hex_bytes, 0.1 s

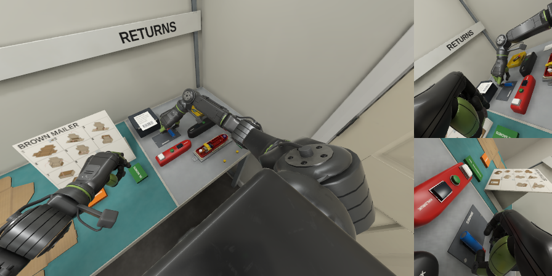R -194 567 498, -29 94 20, -77 -10 -63, 17, tips 17 24 106, 17 69 107, 6 43 74, -10 40 66, -22 39 60. L -250 413 214, 6 88 48, -8 48 -87, 0, tips 21 -44 80, 17 -47 124, 6 -44 74, -10 -40 66, -22 -38 60. Base. Head -39 52. Camera 594, 0 78 62, 100 0 0

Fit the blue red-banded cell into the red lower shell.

8087FD81B800800800D16800800800800800800800800800800800800800800800800800800800800800FFF800800800800800800800800800800800800800800800800800800800800
